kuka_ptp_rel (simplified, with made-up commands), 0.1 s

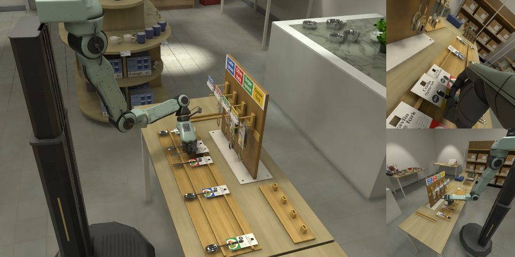R joints -32 11 80 144 107 -68, 500 114 34, 2 -2 -100, 8 -100 2, 0, tips 22 44 129, 25 67 130, 8 52 81, -13 49 73. Torso joints 771. Base. Camera 227 -1398 1201, 15 82 -55, 99 -17 2

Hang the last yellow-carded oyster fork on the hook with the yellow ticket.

PTP_REL {A1 0.28, A2 -1.56, A3 3.35, A4 -1.19, A5 -1.34, A6 0.62}
